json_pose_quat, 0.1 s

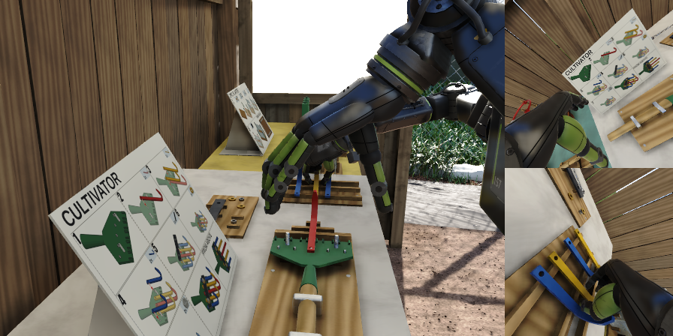R 433 -492 31, 4 -42 -90, 100 2 4, 11, tips 15 28 124, 15 65 125, 6 43 74, -10 41 66, -22 39 60. L 402 327 273, 0 0 -100, -100 0 0, 96, tips 15 12 123, 21 -106 124, 4 -106 125, -13 -107 122, -28 -104 102. Base. Camera 406 814 451, 16 -95 -28, -99 -16 -1
{"right": {"position": [0.433, -0.492, 0.031], "rotation": [0.168, 0.686, 0.694, -0.139], "gripper": 0.011, "thumb": [0.015, 0.028, 0.124], "index": [0.015, 0.065, 0.125], "middle": [0.006, 0.043, 0.074], "ring": [-0.010, 0.041, 0.066], "little": [-0.022, 0.039, 0.060]}, "left": {"position": [0.402, 0.327, 0.273], "rotation": [0.000, 0.707, -0.707, -0.001], "gripper": 0.096, "thumb": [0.015, 0.012, 0.123], "index": [0.021, -0.106, 0.124], "middle": [0.004, -0.106, 0.125], "ring": [-0.013, -0.107, 0.122], "little": [-0.028, -0.104, 0.102]}, "base": [0.000, 0.000, 0.000]}

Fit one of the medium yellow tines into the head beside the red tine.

{"right": {"position": [0.433, -0.492, 0.026], "rotation": [0.169, 0.686, 0.694, -0.139], "thumb": [0.015, 0.029, 0.124], "middle": [0.006, 0.044, 0.074], "little": [-0.021, 0.039, 0.060]}}
